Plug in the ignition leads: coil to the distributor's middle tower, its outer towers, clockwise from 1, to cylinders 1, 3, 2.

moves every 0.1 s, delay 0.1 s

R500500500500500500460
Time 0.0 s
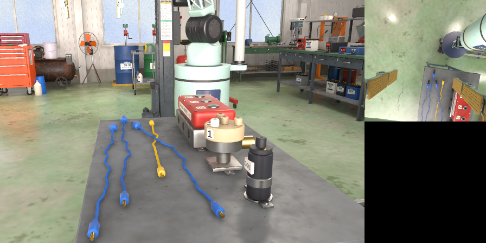C514 R414485582500600500598500519176e487339653

R503503495500500500460
R506507488500500500460
R511513477500500499460
R516518468499500499460
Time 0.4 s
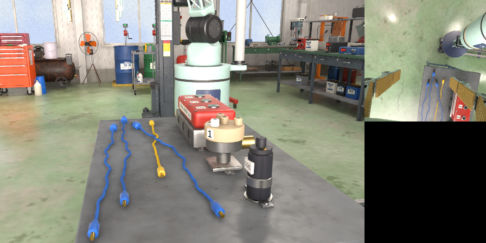C514 R416487579500600500598500519153e486340651

R519521461499500499460
R522522458498500499460
R522524456497500499460
R522525456497500499460
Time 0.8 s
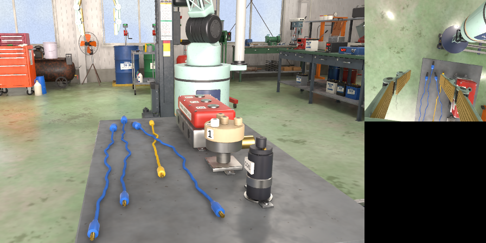C514 R426498559501600500598499518088e483345636

R522524456497500499460
R522524455497500499460
R523524456
R523525456497500499500
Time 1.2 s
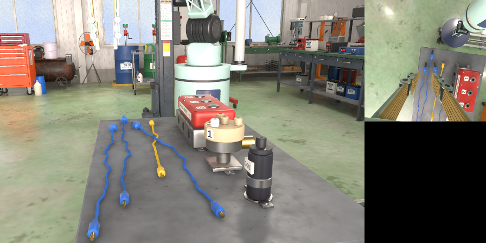C514 R436509540502600499598498518034e483352620

R522524456496501499500
R522524456
R522524455496500499500
R522524455
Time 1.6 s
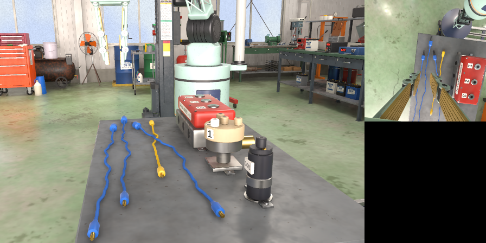C514 R446520520503600497598498518034e483360605

R522523456496500500500
R523524456496501500500
R522524456496501499500
R522525455495500499500
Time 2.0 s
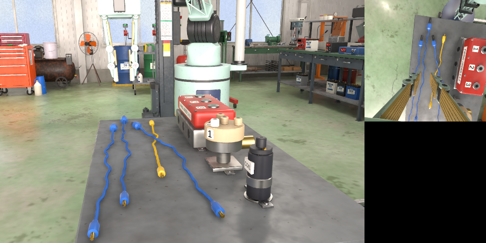C514 R454529503503600495599498517034e485368594

R522525455
R522524456496500500500
R522524455495501500500
R522524455495501500500
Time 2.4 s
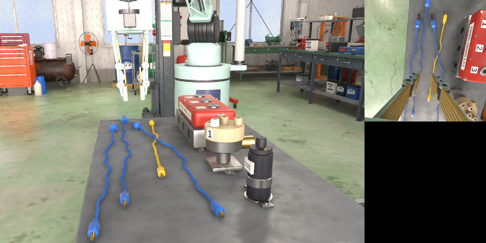C514 R466541481503600492599498516034e490382576

R522524456495500500500
R522525456495500500500
R522524457495501500500
R521523457495500500500
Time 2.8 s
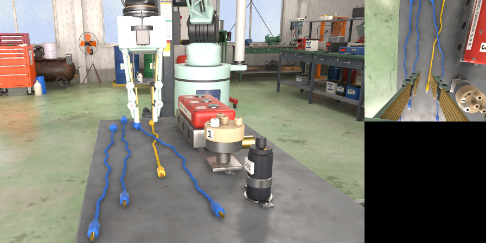C514 R476552462503599488599499516034e495396563

R518520462495500500500
R515517469
R510512478496500500500
R507508485
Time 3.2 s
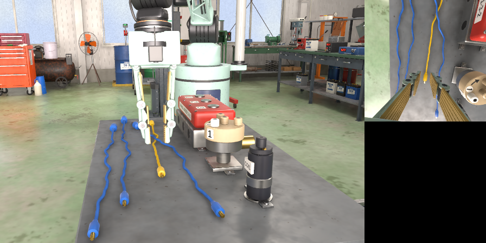C514 R482559449502599486599500515034e498405556

R503503492
hold
hold
R500499500
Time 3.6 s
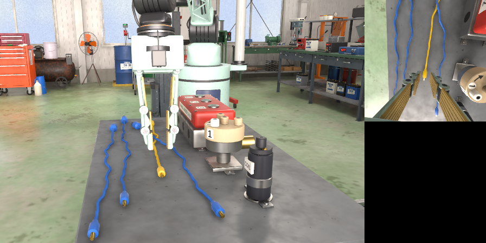C514 R483560446502599484599500516034e499407554

hold
R500505499
R500512497499500500500
R500520495
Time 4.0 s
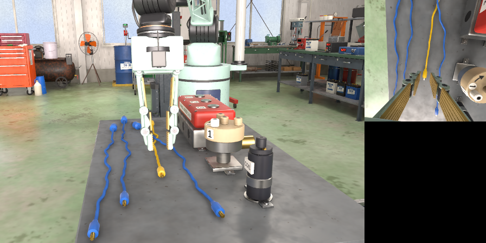C514 R483563446502599483599500516034e499409553

R501523495
R501522495
R501517497
R500512498
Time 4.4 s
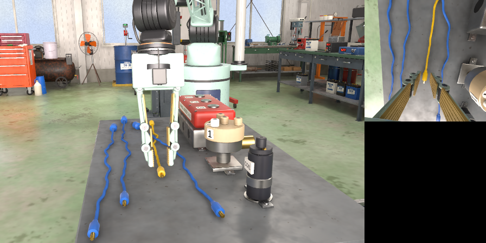C514 R484571444503599483599500516034e499414550

R500510498
R500506498
hold
hold
